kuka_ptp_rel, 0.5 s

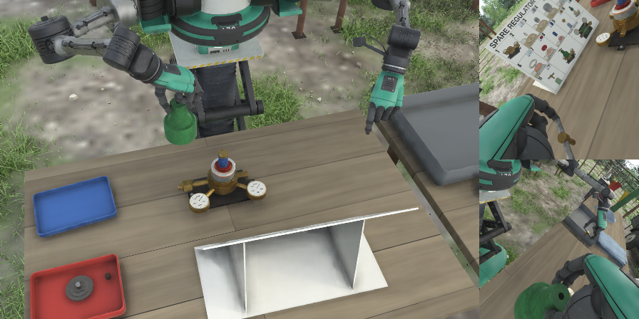R joints 102 59 -69 93 127 -95 -55, 454 -212 264, -1 0 -100, -15 99 0, 32, tips 15 24 125, 24 71 125, 6 71 125, -10 43 56, -22 42 51. L joints 74 78 -57 110 91 -64 -4, 504 288 141, -1 0 -100, -82 58 1, 43, tips 15 -8 125, 15 -85 125, 6 -45 63, -10 -43 56, -22 -42 51. Torso joints 225. Base. Camera 1217 -322 982, -61 21 -76, 29 96 4

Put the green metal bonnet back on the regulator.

R: PTP_REL {A1 -0.41, A2 -27.54, A3 -4.57, A4 -29.93, A5 -3.38, A6 -12.45, A7 -28.93}
R: GRIP(17.6)
L: PTP_REL {A1 0.10, A2 -0.05, A3 0.02, A4 0.30, A5 -0.24, A6 -0.12, A7 0.38}
L: GRIP(27.5)
